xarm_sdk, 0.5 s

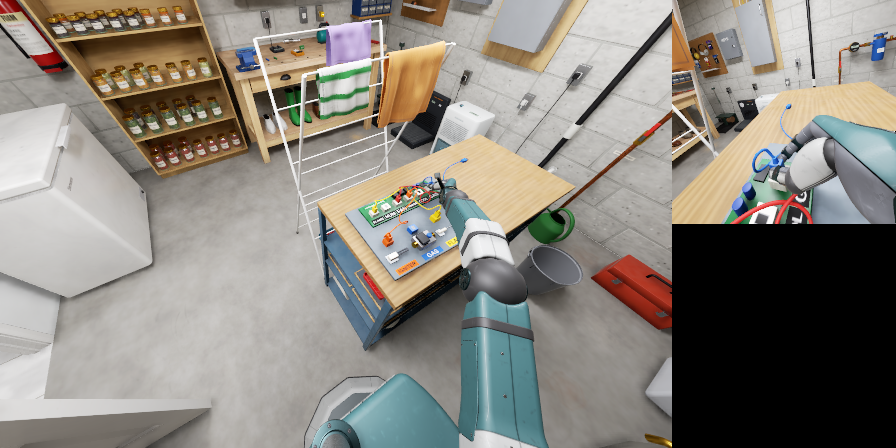R 678 614 59, 5 79 -61, 100 -7 -1, 0, tips 17 37 123, 16 58 125, 7 45 63. Base. Head 58 52. Camera -22 235 684, 33 52 -79, 85 -53 0
arm.set_servo_cartesian([678.0, 614.3, 59.3, -179.4, -52.1, 85.5])
arm.set_gripper_position(0)
arm.move_thumb(16.6, 37.3, 123.4)
arm.move_index(16.4, 58.1, 124.6)
arm.move_middle(6.6, 45.0, 62.6)
base.move(0.0, 0.0, 0.0)
head.move(58.0, 52.0)

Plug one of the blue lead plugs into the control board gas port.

arm.set_servo_cartesian([677.6, 615.2, 61.2, -178.1, -51.1, 84.7])
arm.set_gripper_position(1)
arm.move_thumb(19.6, 70.8, 105.7)
arm.move_index(23.1, 25.1, 105.8)
arm.move_middle(6.6, 45.0, 62.5)
base.move(-0.1, 0.0, 0.0)
head.move(57.9, 52.0)
